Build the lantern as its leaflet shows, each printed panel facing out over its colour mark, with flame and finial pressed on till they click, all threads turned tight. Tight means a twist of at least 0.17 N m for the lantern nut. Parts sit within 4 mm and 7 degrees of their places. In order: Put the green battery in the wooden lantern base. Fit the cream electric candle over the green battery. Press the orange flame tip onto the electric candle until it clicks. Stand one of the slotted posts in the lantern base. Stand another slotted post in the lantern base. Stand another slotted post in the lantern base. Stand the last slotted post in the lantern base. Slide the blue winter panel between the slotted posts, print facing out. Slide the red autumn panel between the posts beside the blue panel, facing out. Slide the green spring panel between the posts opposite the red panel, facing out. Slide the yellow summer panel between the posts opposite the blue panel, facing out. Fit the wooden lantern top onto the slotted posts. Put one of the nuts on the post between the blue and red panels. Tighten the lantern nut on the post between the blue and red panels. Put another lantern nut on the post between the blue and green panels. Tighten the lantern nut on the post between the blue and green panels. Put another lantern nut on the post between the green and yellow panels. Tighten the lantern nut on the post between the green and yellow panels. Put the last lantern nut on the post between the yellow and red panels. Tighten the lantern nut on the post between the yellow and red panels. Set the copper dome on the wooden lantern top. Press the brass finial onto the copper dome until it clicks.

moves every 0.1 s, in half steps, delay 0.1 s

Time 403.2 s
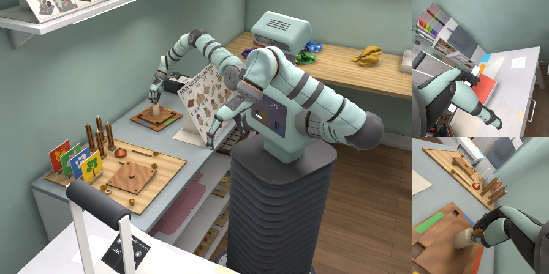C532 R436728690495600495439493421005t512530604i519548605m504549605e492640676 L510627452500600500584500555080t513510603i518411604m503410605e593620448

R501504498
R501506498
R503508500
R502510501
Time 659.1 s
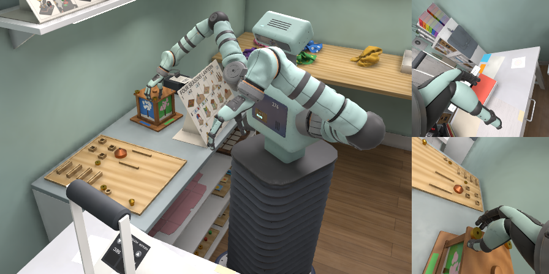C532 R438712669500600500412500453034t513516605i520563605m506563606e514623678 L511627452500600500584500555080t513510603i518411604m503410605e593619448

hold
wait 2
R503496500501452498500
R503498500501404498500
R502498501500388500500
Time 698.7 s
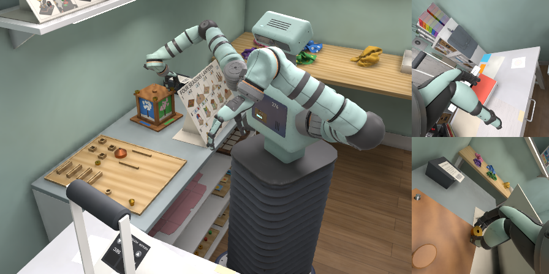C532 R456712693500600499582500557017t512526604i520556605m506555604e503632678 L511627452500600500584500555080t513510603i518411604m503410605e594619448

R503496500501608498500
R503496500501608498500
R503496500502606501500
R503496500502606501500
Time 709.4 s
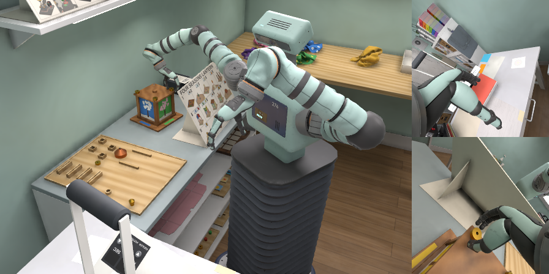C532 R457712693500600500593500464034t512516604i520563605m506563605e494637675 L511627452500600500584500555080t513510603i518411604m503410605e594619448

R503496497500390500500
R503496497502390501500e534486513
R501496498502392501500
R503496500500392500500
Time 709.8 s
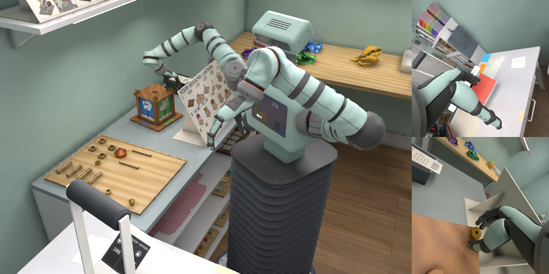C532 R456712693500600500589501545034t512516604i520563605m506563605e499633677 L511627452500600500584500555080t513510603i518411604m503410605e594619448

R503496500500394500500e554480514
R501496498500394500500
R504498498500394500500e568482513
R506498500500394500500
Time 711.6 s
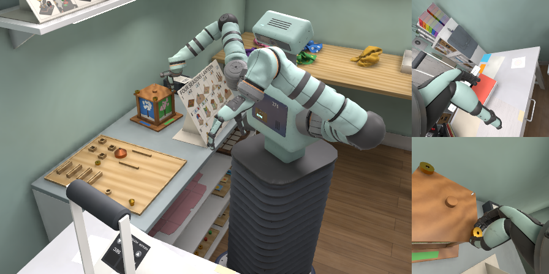C532 R456712693500600500470500595018t513524604i520554605m505556605e525626682 L511627452500600500584500555080t513510603i518411604m503410605e594619448

R503496503500586500500t501509498i499496499m500495499
R502498501500606500500e426520492
R501498498500608500500t500511497m500495498
R503496500501608498500t501512497i499495499m500494498
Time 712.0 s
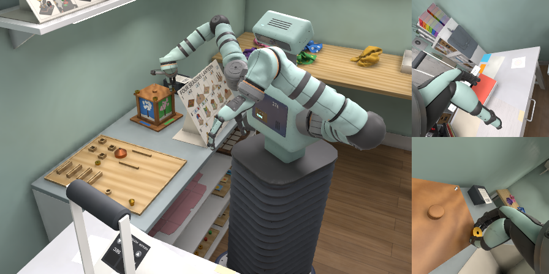C532 R456712693500600499524501597018t513524604i520554605m505555605e514628680 L511627451500600500584500555080t513510603i518411604m503410605e594619448

R504496501501608498500t501513496i499494498
R504496498500608500500
R504496498500608500500
R503496500501608498500
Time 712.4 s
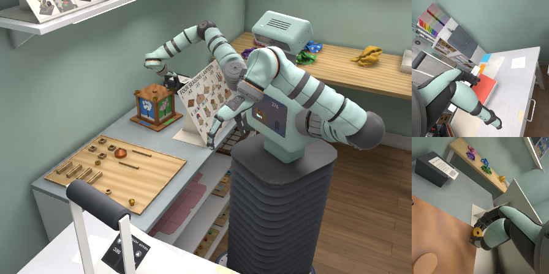C532 R456712693500600499588500548017t512525604i520553605m505555605e501633677 L511627452500600500584500555080t513510603i518411604m503410605e594619448

R503496500500606500500
R504496498500606500500
R504496498500606500500
R503496500502606501500
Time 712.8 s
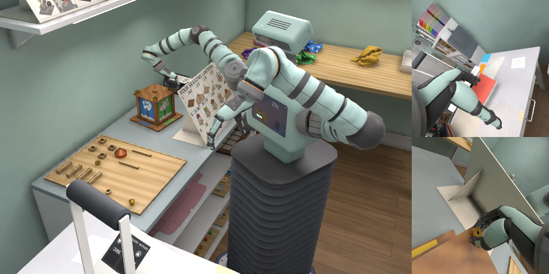C532 R457712693500600500595500468017t512525604i520553605m505555605e494636675 L511627452500600500584500555080t513510603i518411604m503410605e594619448

R503496500502606501500
R503496500499606502500e534492516
R503496500499608502500
R504496498499608502500e573478525
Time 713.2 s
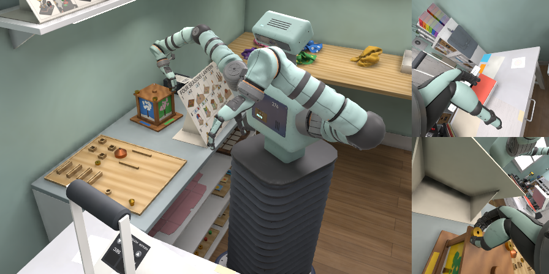C532 R456712693500600500541500409017t512525604i520553605m505555605e497636677 L511627452500600500584500555080t513510603i518411604m503410605e594619448

R506496500502608501500
R506496500500606503500
R504496498500606503500
R503496497500608503500e584466500
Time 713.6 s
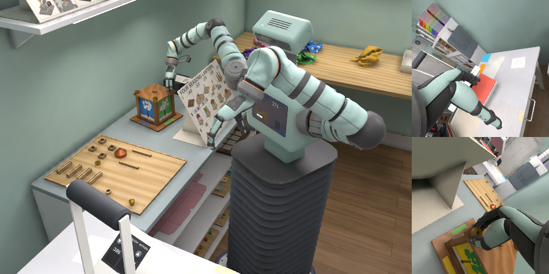C532 R456712693501600500461501408017t512525604i520553605m505555605e514630681 L511627452500600500584500555080t513510603i518411604m503410605e594619448

R503494497500600503500t501510498i499496499m500494498
R504494498500562503500t500503499i500499499m500498499
R504496498502522501500t500499500i500501500m500501500
Rt500499500i500501500m500501500
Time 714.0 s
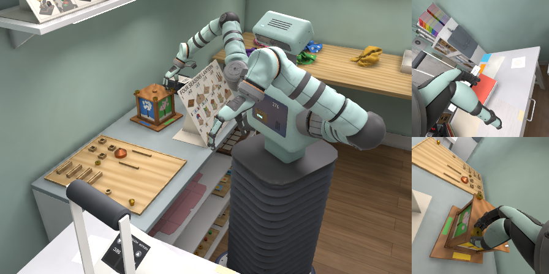C532 R457712693500600500412500453018t512524604i520554605m505556605e527624680 L511627451500600500584500555080t513510603i518411604m503410605e593619448

Rt500498500i500502500m500502500
Rt500498500i500502500m500502500
Rt501494500i500506500m500506500
R503496500t501494500i500507500
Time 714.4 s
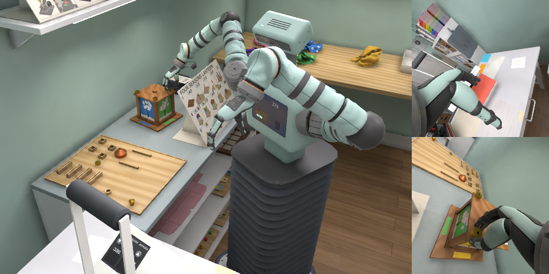C532 R457712693500600500411500454023t511522604i520556605m505558605e527623680 L511627452500600500584500555080t513510603i518411604m503410605e593619448

hold
Ri500503501
hold
hold
R501496498500454500500
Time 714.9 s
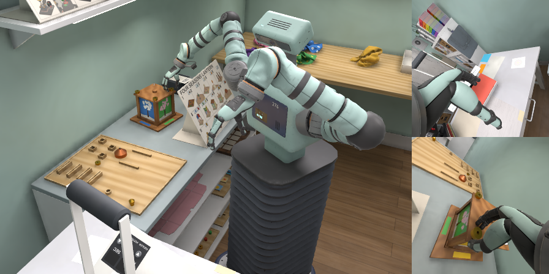C532 R457712693500600500411500454034t512516604i520563606m505563605e527623680 L511627452500600500584500555080t513510603i518411604m503410605e593619448

R501496498500408500500
R502498501498392499500e430544509
R500498500498392499500
R500498500500392500500
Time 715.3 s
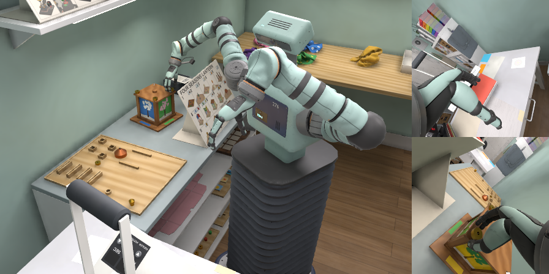C532 R457712693500600500457500410034t512516604i520563606m505563605e518629682 L511627452500600500584500555080t513510603i518411604m503410605e594619448

R501496498500390500500
R501496496501390498500
R503496497501392498500
R504496498501392498500
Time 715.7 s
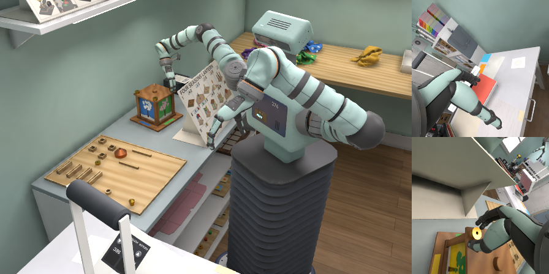C532 R456712693499600500537500407034t512516604i520563606m505563605e500635678 L511627452500600500584500555080t513510603i518411604m503410605e594619448

R503498500501390498500
R503498500500390497500
R501498498500392497500
R501496498500392500500
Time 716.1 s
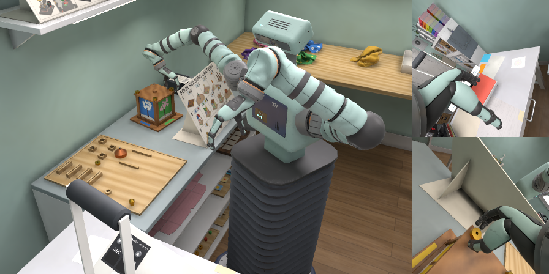C532 R456712693500600499593500464034t512516604i520563606m505563605e494637675 L511627452500600500584500555080t513510603i518411604m503410605e594619448

R501496498500390500500e523488509
R503496497502390501500
R504496498502392501500
R503496500500394500500
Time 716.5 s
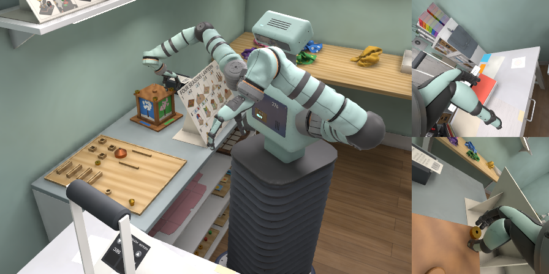C532 R456712693500600500589501545034t512516604i520563606m505563605e499634677 L511627452500600500584500555080t513510603i518411604m503410605e594619448

R501496498500394500500e552484515
R503496500500394500500
R503498500500394500500
R503498500500394500500e578482511
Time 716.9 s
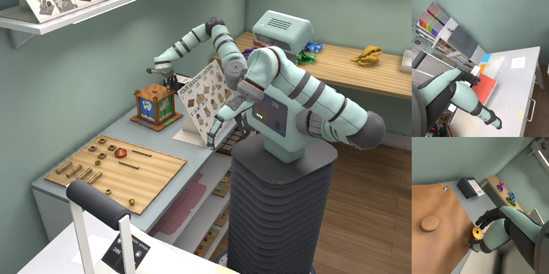C532 R456712693501600500527500596034t512516604i520563606m505563605e511629680 L511627452500600500584500555080t513510603i518411604m503410605e594619448

R503496500499400502500t500502501i500496500m500497500
R504496498499440502500t500505501i500494500m500495500
R504496501499480502500i500494500m500495500
Rt500506500i500494500m500494500
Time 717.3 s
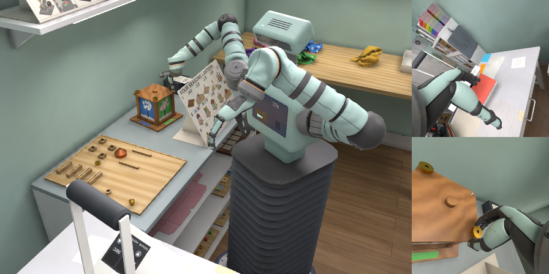C532 R456712693501600500471500596030t512518605i520560606m505561605e524626682 L511627452500600500584500555080t513510603i518411604m503410605e594619448

Rt500506500i500493500m500494500
Rt500506500i500493500m500494500
Rt500501500i500498500m500497500
Rt501507498i499496499m500498499
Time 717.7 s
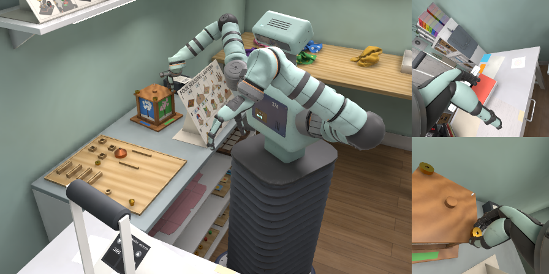C532 R456712693500600500469500595019t512522605i520554606m505555606e525626682 L511627452500600500584500555080t513510603i518411604m503410605e594619448

Rt502513496i499494498m500496498
Rt502518494i499492497m500494497
R503498500500508500500t502516495i499491497m500493497
R503496500500546500500t502517495i498489497m499492497e466508500
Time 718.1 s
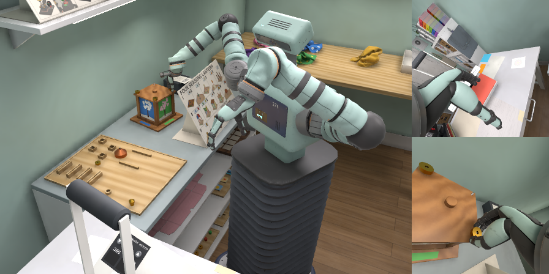C532 R456712693500600500470500596017t512524605i521554606m506554605e525626682 L511627452500600500584500555080t513510603i518411604m503410605e594619448

R502496501500586500500t502516495
R500498500500606500500
R501496498501610498500e425524489
R503496500501610498500
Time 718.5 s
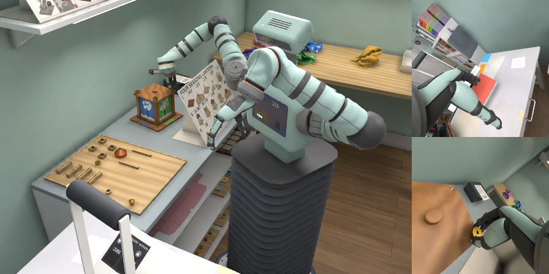C532 R456712693500600500533501594016t511524605i520553606m505554605e513628681 L511627452500600500584500555080t513510603i518411604m503410605e594619448

R503496500500610500500
R503496500500608500500
R504496498501608498500
R504496498501608498500
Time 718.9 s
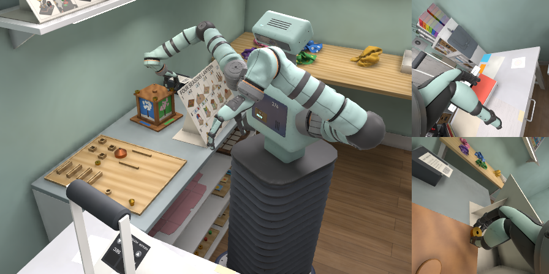C532 R456712693500600500592500539016t511524605i520553606m505554605e500633678 L511627452500600500584500555080t513510603i518411604m503410605e594619448

R503496500500608500500
R503496500500608500500
R503496500500606500500
R503496500500606503500
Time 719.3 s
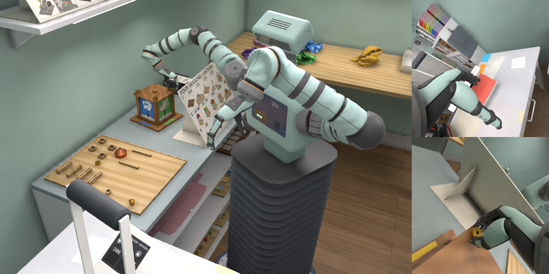C532 R456712693501600500591499458016t511524605i520553606m505554605e493637675 L511627452500600500584500555080t513510603i518411604m503410605e594619448

R503496500500606503500
R503496500500608500500t504517495e535494517
R503496500500608500500
R504496498500606503500
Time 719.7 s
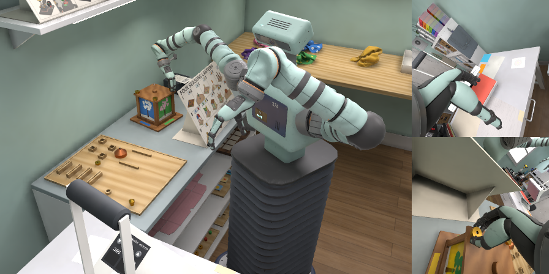C532 R456712693501600500531500405016t512524605i520553606m505553605e497636677 L511627452500600500584500555080t513510603i518411604m503410605e594619448

R506496500500606503500
R504496498500608503500
R504496498500608503500
R504496498500608503500e588466501
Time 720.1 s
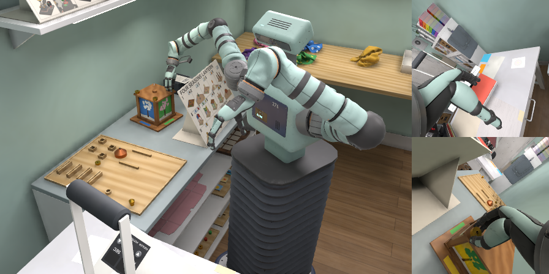C532 R456712693501600500452501412016t512524605i520553606m505553605e514631682 L511627452500600500584500555080t513510603i518411604m503410605e594619448

R504496498500600503500t502513496i499492497m500495498
R504494498500562503500t501504499i499497499m500498499
Rt500499500i500501500m500501500
R501496498502502501500t500499500i500501500m500501500
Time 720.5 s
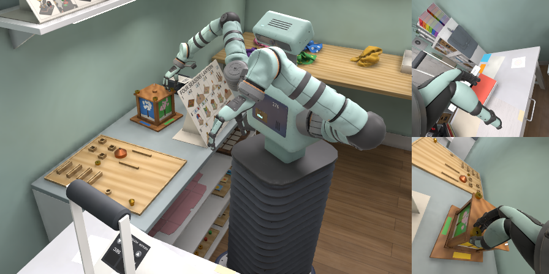C532 R456712693500600500412500453017t512524605i521554606m505554605e527624681 L511627451500600500584500555080t513510603i518411604m503410605e594619448

Rt500498500i500502500m500502500
Rt500498500i500502500m500502500
Rt501495500i499507500m500505500
Rt501493500i499509500m500508500
Rt501495500i500506499
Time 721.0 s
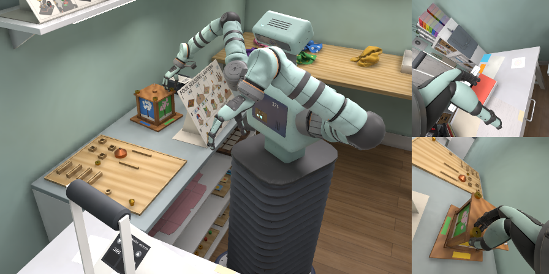C532 R456712693500600500411500454024t512520605i520557606m505557605e527624681 L511627452500600500584500555080t513510603i518411604m503410605e593619448

Rm501504500
hold
hold
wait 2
R503496500500450500500
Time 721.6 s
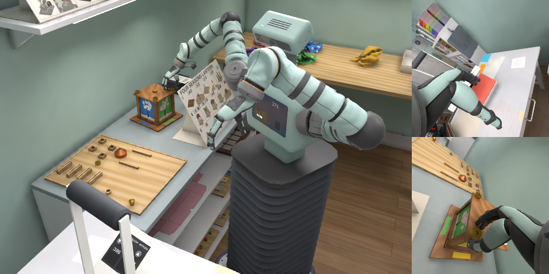C532 R456712693500600500411500454035t513515605i520563605m506563605e527624681 L511627452500600500584500555080t513510603i518411604m503410605e594619448

R503498500500402500500
R500498500500386500500
R500498500500382500500
R498496499498382499500
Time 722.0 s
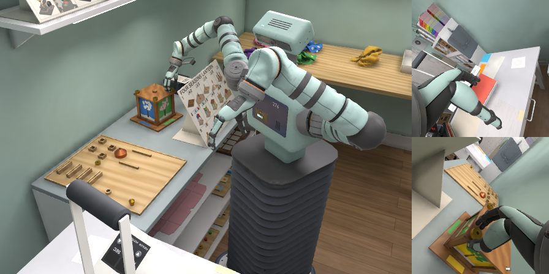C532 R457712693499600501452500413035t513515605i520563605m506563605e517630682 L511627452500600500584500555080t513510603i518411604m503410605e594619448

R500496497500382497500
R503496497501384498500
R503496497501384498500
R504496498501382498500
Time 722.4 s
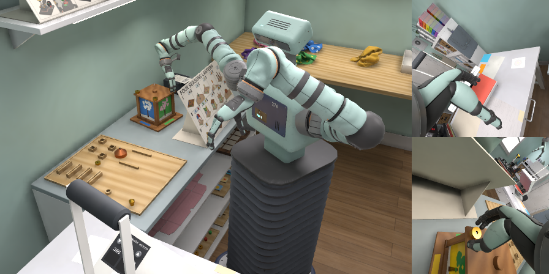C532 R456712693499600500537500407035t513515605i520563605m506563605e498636678 L511627452500600500584500555080t513510603i518411604m503410605e594619448

R503498500500382500500
R501498498500382500500
R503496500501384498500
R503496500501382498500e525490511
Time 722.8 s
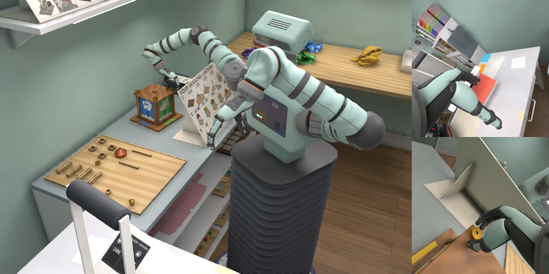C532 R456712693499600499596501470035t513515605i520563605m506563605e494636675 L511627452500600500584500555080t513510603i518411604m503410605e594619448

R501496498500382500500
R501496498502384501500
R503496500502384501500
R501496498500384500500e560480516
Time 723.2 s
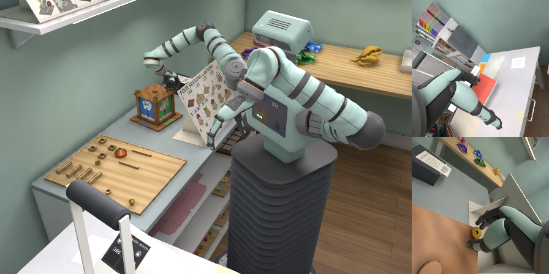C532 R456712693500600500583500556035t513515605i520563605m506563605e502633678 L511627452500600500584500555080t513510603i518411604m503410605e594619448

R501496498500384500500
R503496500500386500500
R504496498499394502500t500505500i500497500m500497500e580486510
R504496498499434502500t500507500i500495500m500495500
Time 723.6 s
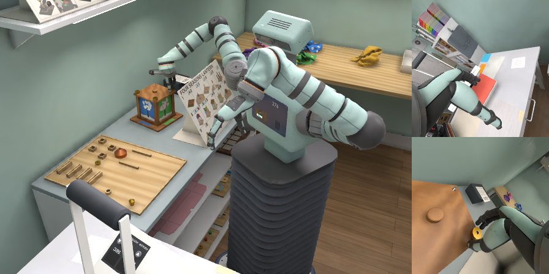C532 R456712693501600500508500600035t513515605i520563605m506563605e516628681 L511627452500600500584500555080t513510603i518411604m503410605e594619448

R504498498499478502500m500495500
Rt500506500i500495500m500495500
Rt500505500i500495500m500495500
Rt500505500i500495500m500495500
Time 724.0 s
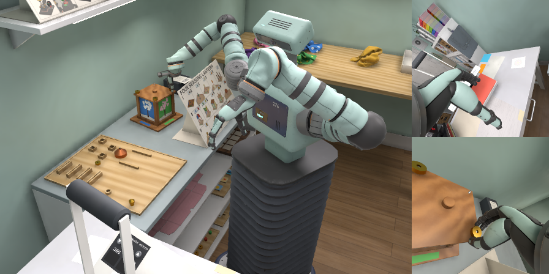C532 R456712693500600500478500598023t513522605i520558605m506558605e523627682 L511627452500600500584500555080t513510603i518411604m503410605e594619448

Ri500495500m500500499
Rt500502499i499499500m500498499
Rt501511497i499496499m500494498
Rt501519493i498492497m499490497
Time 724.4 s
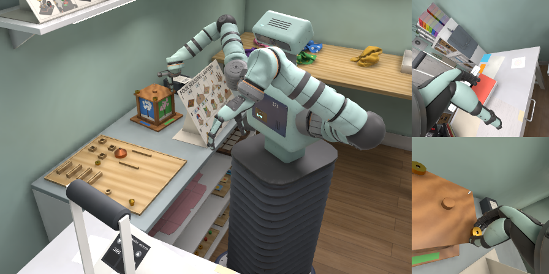C532 R456712693500600500479500598019t513524605i520555606m506556605e523627682 L511627452500600500584500555080t513510603i518411604m503410605e594619448

R502496501500508500500
R503496503500548500500
R503496503500592500500
R502496501500610500500t502518494i499492498m500490496e422522489
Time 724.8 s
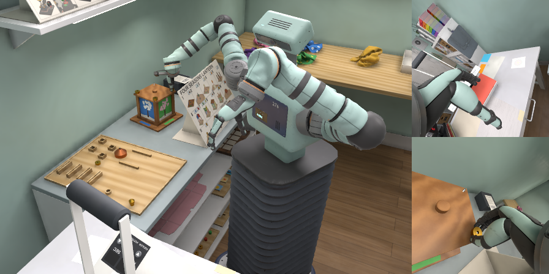C532 R456712693500600499504501600016t513526604i520554605m505556605e520628682 L511627452500600500584500555080t513510603i518411604m503410605e594619448

R501496498501614498500t502521492i499491497m500489495
R504496498501616498500t503523491i499490497m500487495
R506496500501614498500t503524491i498489497
R504496501500614500500
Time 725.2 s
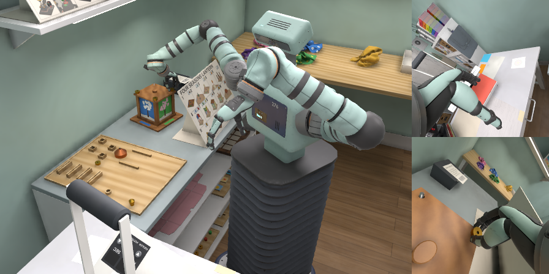C532 R456712693500600499579500561015t512526604i520553605m505555605e504632679 L511627452500600500584500555080t513510603i518411604m503410605e594619448

R503496500502614501500
R503496500500612500500
R503496500500612500500
R503496500500612500500
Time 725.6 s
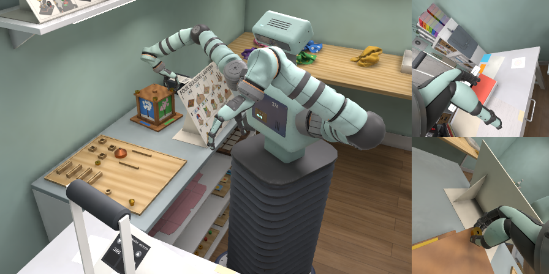C532 R456712693500600500599500489015t512526604i520553605m505555605e495636676 L511627452500600500584500555080t513510603i518411604m503410605e594619448

R503496500500612500500
R503496500500612500500
R503496500500612503500e543490521
R503496497500614503500
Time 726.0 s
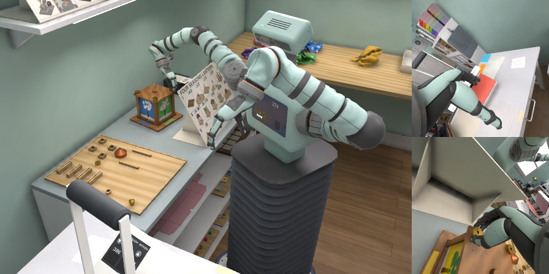C532 R456712694501600501547500412015t513526604i520554605m505556606e495637676 L511627452500600500584500555080t513510603i518411604m503410605e594619448

R503496497499614502500
R503496500499614502500t502521492i499490496m499488495e593474523
R501496498499610502500t502522491
R501496498499596502500t503524490i498489496m499487494
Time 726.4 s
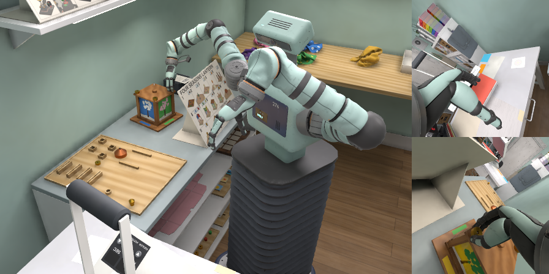C532 R457712694500600500464500407015t512526604i521553605m505556606e511632681 L511627452500600500584500555080t513510603i518411604m503410605e594619448

R500494500500576503500e562476500
R497496500502556501500t506524491i498491497m500486494
R500496500500542500500
R500496500499528502500t509523491
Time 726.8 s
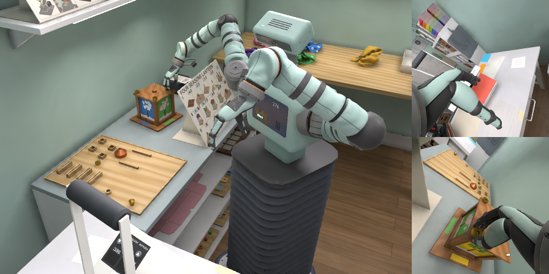C532 R457712693500600500422500438015t508527604i521552605m505556605e524627682 L511627451500600500584500555080t513510603i518411604m503410605e593619448

R500498500500516500500t508518494i498493498m499489496
R500496500500508500500t503506499i499498500m499496499
Rt500499500i500501500m499500500
Rt500499500i500502500m500501500
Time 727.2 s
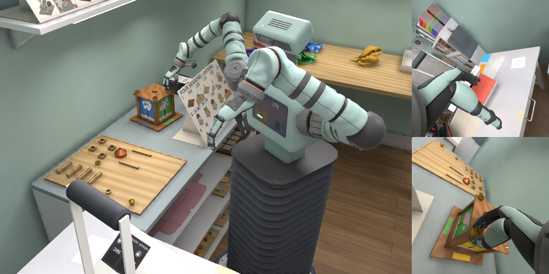C532 R457711693500600500415500447016t507526604i522552605m505556606e527625681 L511627452500600500584500555080t513510603i518411604m503410605e593619448

Rt501498500i500502500m500502500
R502498501t501498500i499502500m500503500
Rt501493500i499505500m500506500
Rt503491500i499509500m500507500
